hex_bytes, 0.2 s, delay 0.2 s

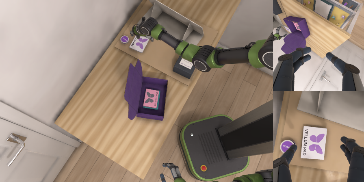R 31 1254 810, 15 95 27, 96 -8 -26, 118, tips 0 -68 146, 12 67 147, -12 67 147. L 126 1124 3, -43 66 62, -33 52 -79, 40, tips 0 29 146, 12 -28 146, -12 -28 146. Base. Camera 2144, 0 94 33, 100 0 0

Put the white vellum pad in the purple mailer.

8027FE7FC80080080010F800800800800800800800800800800800800800800800AE2800800800800800800800800800800800800
